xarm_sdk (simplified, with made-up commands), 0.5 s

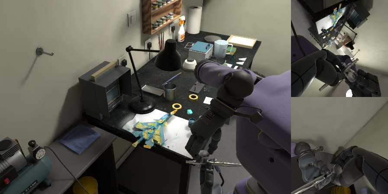R 592 43 388, 4 6 -100, 100 5 5, 31, tips 17 16 106, 26 63 107, 7 63 107. L 580 57 345, -23 -46 86, 45 73 52, 4, tips 16 -30 105, 26 -50 106, 7 -50 106. Camera 905 391 891, -32 -75 -58, -91 40 -2
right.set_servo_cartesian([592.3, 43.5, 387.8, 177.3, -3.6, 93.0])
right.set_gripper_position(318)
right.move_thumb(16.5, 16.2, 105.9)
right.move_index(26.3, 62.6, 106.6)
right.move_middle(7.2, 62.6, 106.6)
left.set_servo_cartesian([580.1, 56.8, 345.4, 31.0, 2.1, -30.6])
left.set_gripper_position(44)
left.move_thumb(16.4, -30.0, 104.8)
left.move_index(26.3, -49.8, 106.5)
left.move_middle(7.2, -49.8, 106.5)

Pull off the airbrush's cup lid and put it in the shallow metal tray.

right.set_servo_cartesian([591.7, 43.8, 390.1, 177.3, -3.5, 93.0])
right.set_gripper_position(336)
right.move_thumb(16.4, 16.3, 105.9)
right.move_index(26.3, 64.3, 106.6)
right.move_middle(7.2, 64.3, 106.6)
left.set_servo_cartesian([580.3, 56.9, 345.6, 31.1, 2.1, -30.5])
left.set_gripper_position(0)
left.move_thumb(20.8, -64.9, 84.9)
left.move_index(26.3, -25.4, 90.7)
left.move_middle(7.2, -34.8, 98.5)
